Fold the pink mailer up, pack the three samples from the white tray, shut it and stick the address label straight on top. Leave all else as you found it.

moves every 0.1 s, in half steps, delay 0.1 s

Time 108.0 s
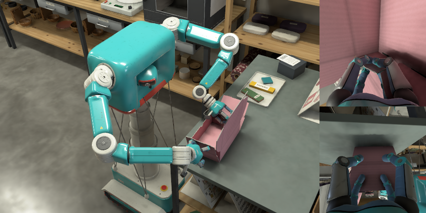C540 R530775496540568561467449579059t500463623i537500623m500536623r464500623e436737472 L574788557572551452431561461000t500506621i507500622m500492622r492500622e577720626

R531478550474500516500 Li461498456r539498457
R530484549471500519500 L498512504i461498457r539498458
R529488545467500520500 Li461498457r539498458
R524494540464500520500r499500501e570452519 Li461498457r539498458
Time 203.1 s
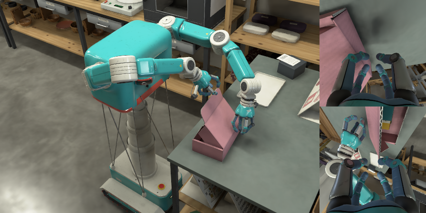C540 R549730550561575523470495595036t500475623i525500623m500525623r475500623e460665498 L580778529485593468599516500027t500520623i520500623m500480623r481500623e563709612

L497500500
L499494501499500499500
hold
hold
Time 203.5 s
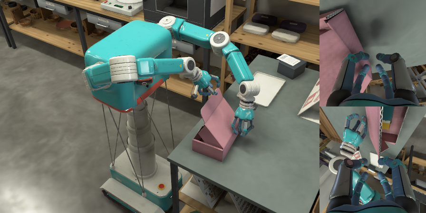C540 R549730550561576523470495595036t500475623i525500623m500525623r475500623e460665498 L580779529486593467599515500027t500520623i520500623m500480623r481500623e563710612

hold
R493508504497498494500t500501500i499500500m500499500r501500500 L494500503501500501500t500496500i495500500m500504500r504500500
R490520507495498491500 L493506507503500503500
R491524505495498491500 L493508507503500503500t500496500i495500500m500504500r504500500
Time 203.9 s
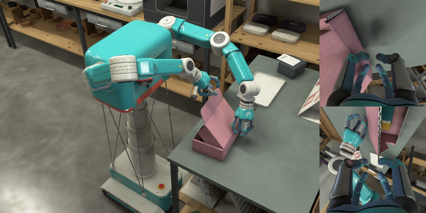C540 R548732550563574523469497595035t500475623i525500623m500525623r475500623e460665499 L580780529485593468599516500023t500518623i518500623m500481623r482500623e563711612

R496524504496500493500 L493506507503500503500t500496500i495500500m500505500r504500500
R500528500e513512499 L490506507t500496500i495500500r504500500
R506530497499500499500 L490506507501500501500t500496500i495500500m500505500r505500500
R511530495 Lt500496500i494500499m500504500r505500500
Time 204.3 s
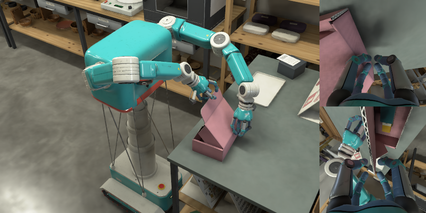C540 R548738550565573521468501595034t500476623i524500623m500524623r476500623e462666499 L578781530483594469598518501012t500513623i512500623m500487623r486500623e563711612

R510530493 Lt500496500i494500500m500503501r505500500
R506516494 Lt500496500i495500500m500504500r505500500
R500502500 Lt500495500i495500500m500504500r505500500
L497496503t500495500i495500499m500505500r505500500
